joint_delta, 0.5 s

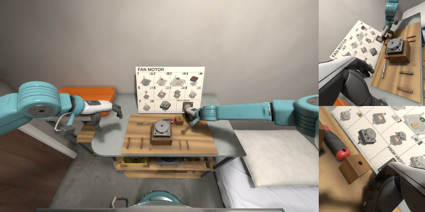R joints 87 40 -119 94 34 -36 76, 539 -186 9, 0 0 -100, 96 28 0, 8, tips 17 31 106, 18 63 107, 6 44 74. L joints 58 69 -52 136 68 -66 23, 398 207 202, -1 0 -100, -76 64 0, 75, tips 15 -2 124, 24 -92 126, 6 -92 125. Torso joints 320. Base. Head 0 47. Camera 143 0 575, 68 0 -73, 0 -100 0

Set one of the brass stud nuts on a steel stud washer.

R500497496497496503506498t500502500i500498500m500500500 L500500500500500500500499t500500500i500500500m500500500 B500500500 E501500
